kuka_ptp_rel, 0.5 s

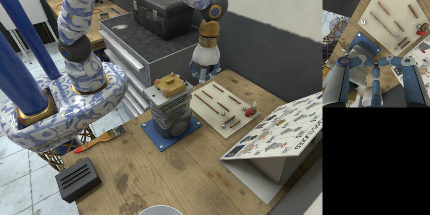R joints 54 26 12 98 -6 56 40, 393 -329 203, 0 0 -100, 18 -98 0, 11, tips 0 -13 132, 12 6 133, -12 7 132. Torso joints 578. Base. Camera -11 -678 622, 36 58 -73, 82 -57 -4

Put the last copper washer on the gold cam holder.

PTP_REL {A1 5.10, A2 -12.76, A3 -5.75, A4 6.63, A5 4.57, A6 5.50, A7 6.25}
GRIP(0.0)
